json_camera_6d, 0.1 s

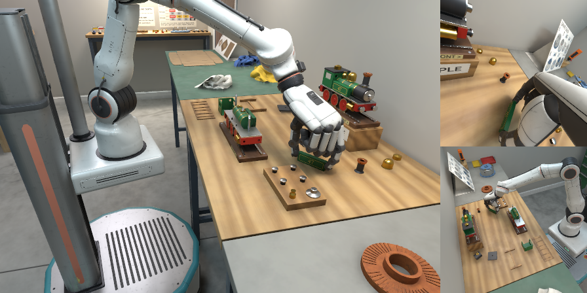R 245 28 744, -1 88 48, 72 34 -60, 48, tips 21 18 176, 22 113 178, 9 61 101, -14 57 90, -30 56 81. Base. Camera 1260, 1 -88 -48
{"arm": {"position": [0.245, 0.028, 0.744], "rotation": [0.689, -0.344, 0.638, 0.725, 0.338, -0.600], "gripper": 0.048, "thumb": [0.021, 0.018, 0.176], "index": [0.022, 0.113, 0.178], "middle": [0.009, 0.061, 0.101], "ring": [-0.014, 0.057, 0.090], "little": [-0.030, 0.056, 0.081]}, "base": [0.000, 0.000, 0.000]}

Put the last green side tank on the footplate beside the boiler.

{"arm": {"position": [0.243, 0.018, 0.741], "rotation": [0.692, -0.343, 0.635, 0.722, 0.340, -0.603], "gripper": 0.033, "thumb": [0.023, 0.048, 0.172], "index": [0.024, 0.084, 0.173], "middle": [0.009, 0.061, 0.096], "ring": [-0.014, 0.057, 0.086], "little": [-0.029, 0.057, 0.078]}, "base": [0.000, 0.000, 0.000]}
